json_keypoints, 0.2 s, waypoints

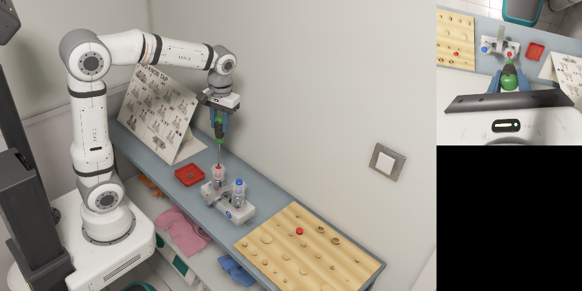R 444 -84 1166, 1 0 -100, -26 96 0, 31. Base. Camera -249 -807 1873, 54 57 -62, 74 -68 2
{"arm": {"points": [443.0, -84.1, 1285.9, 450.5, -108.9, 1166.0, 437.1, -59.7, 1165.8]}, "base": [0.0, 0.0, 0.000]}

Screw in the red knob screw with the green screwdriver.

{"arm": {"points": [443.8, -86.5, 1286.5, 463.6, -91.2, 1166.4, 424.4, -77.4, 1166.6]}, "base": [-0.1, 0.0, 0.000]}
